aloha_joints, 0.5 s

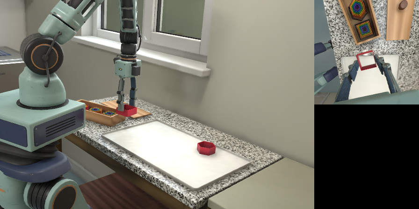R joints 35 36 39 116 -35 40 -56, 458 -26 110, -1 -1 -100, 99 -12 -1, 59. Torso joints 371. Base. Camera -702 -750 557, 85 43 -31, 47 -88 6
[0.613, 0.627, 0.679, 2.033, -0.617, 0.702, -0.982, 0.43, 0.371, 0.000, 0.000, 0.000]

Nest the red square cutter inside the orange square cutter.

[0.361, 0.711, 0.664, 1.911, -0.639, 0.744, -0.842, 0.39, 0.371, 0.000, 0.000, 0.000]
